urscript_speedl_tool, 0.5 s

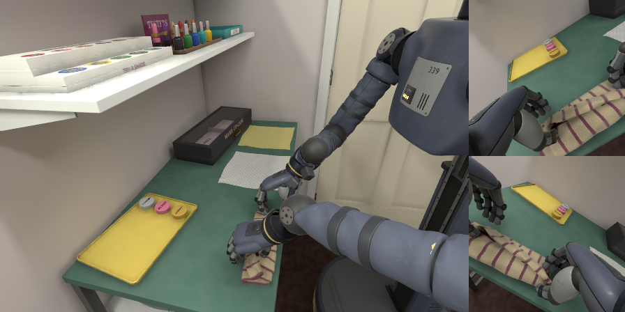R 84 524 567, -4 98 -17, -97 0 24, 30, tips 15 25 125, 21 69 125, 4 69 125, -13 70 122, -28 72 109. L 16 514 417, 6 98 17, 96 0 -30, 36, tips 15 -21 124, 21 -72 126, 4 -72 125, -13 -73 121, -28 -75 109. Base. Camera 1021, -3 50 87, 100 6 0

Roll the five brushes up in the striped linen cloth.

speedl(in_tool([0.000, 0.000, 0.000, 0.00, 0.00, 0.00]), a=5) # right
rq_move(220) # right
set_thumb([0.000, 0.021, 0.000]) # right
set_index([0.000, -0.019, 0.000]) # right
set_middle([0.000, -0.017, 0.000]) # right
set_ring([0.000, -0.020, 0.000]) # right
set_little([0.000, -0.017, 0.000]) # right
speedl(in_tool([0.000, 0.005, 0.001, 0.00, 0.00, 0.00]), a=5) # left
rq_move(198) # left
set_thumb([0.000, -0.015, 0.000]) # left
set_index([0.000, 0.018, -0.001]) # left
set_middle([0.000, 0.017, 0.000]) # left
set_ring([0.000, 0.017, 0.000]) # left
set_little([0.000, 0.016, 0.000]) # left
set_base([0.000, 0.000, 0.000])
